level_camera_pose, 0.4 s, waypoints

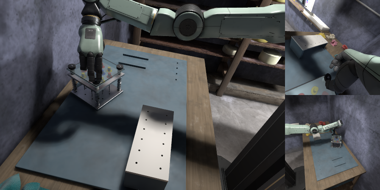R -120 419 579, 1 100 -7, 9 -7 -99, 42, tips 20 26 149, 30 87 150, 8 87 150, -13 48 80. Base. Camera 1493, 8 66 75, 99 -12 0
R470605395501600493509493401042t500500500i500500500m500500500r500500500 B500500500

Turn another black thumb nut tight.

R470611395501600493509493401043m501500500r500500499
